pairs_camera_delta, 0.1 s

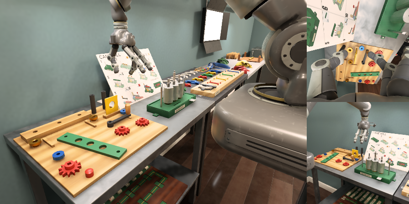R -139 -152 851, 1 93 36, 88 16 -44, 60, tips 0 -42 176, 30 125 157, 0 40 178, -30 124 157. Base. Camera 384, 0 -93 -37

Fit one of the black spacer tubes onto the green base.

position x=-52 y=+11 z=-1 rotation rx=+0.4 ry=-2.1 rz=-0.2 grip=+1 thumb thumb_x=+0 thumb_y=+0 thumb_z=+0 index index_x=+0 index_y=+0 index_z=+0 middle middle_x=+0 middle_y=+0 middle_z=+0 ring ring_x=+0 ring_y=+0 ring_z=+1 | base forward=+0 left=+0 turn_left=+0.0
